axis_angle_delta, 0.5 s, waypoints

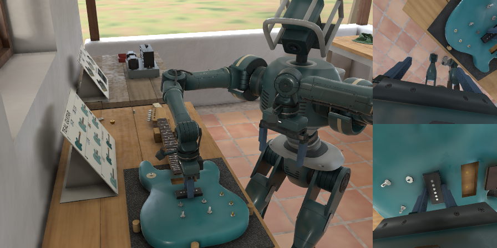R 500 -65 62, -1 1 -100, -49 -87 -1, 34. L 375 176 246, 0 0 -100, 0 -100 0, 110. Base. Camera 1145 660 745, -60 -68 -42, -75 67 -2

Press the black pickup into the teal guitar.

right position: 0.1 -0.1 -0.1; rotation: 0.77 -0.55 -0.34 0.1; gripper: 0.0
left position: 0.2 0.0 -0.1; rotation: 0.04 1.00 0.05 0.2
base: 0.0 0.0 0.0
